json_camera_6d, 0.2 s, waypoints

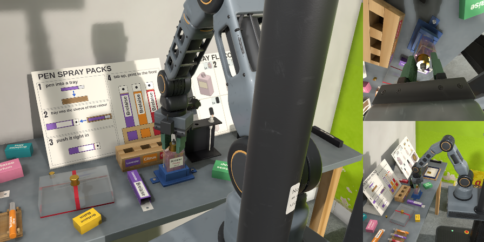R -22 68 938, -2 90 45, 90 21 -39, 33. Base. Camera 586, 1 -90 -44
{"arm": {"position": [-0.022, 0.068, 0.938], "rotation": [0.442, -0.393, 0.806, 0.897, 0.210, -0.390], "gripper": 0.033}, "base": [0.000, 0.000, 0.000]}

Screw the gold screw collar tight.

{"arm": {"position": [-0.022, 0.067, 0.939], "rotation": [-0.204, -0.440, 0.874, 0.979, -0.080, 0.188], "gripper": 0.002}, "base": [0.001, 0.000, 0.001]}
